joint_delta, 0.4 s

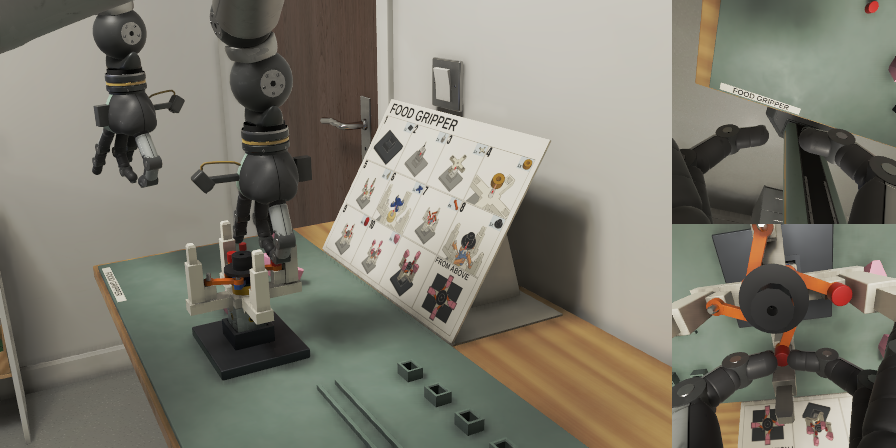R joints 109 8 -115 102 -65 14 95, 474 2 128, 0 0 -100, 5 100 0, 7, tips 0 -15 129, 23 94 137, 0 10 131, -23 96 134. L joints 133 62 -131 140 -75 11 -92, 360 294 178, 0 0 -100, 27 -96 0, 23, tips 0 21 129, 23 -102 130, 0 -20 130, -23 -102 129. Torso joints 781. Base. Camera 172 -856 479, 40 86 -32, 90 -43 -4

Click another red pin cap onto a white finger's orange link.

R499500500500501498500503t500498500i500500501m500502500r500500500 L500500500500500500500499t500500500i500499499m500500500r500500500 B500500500
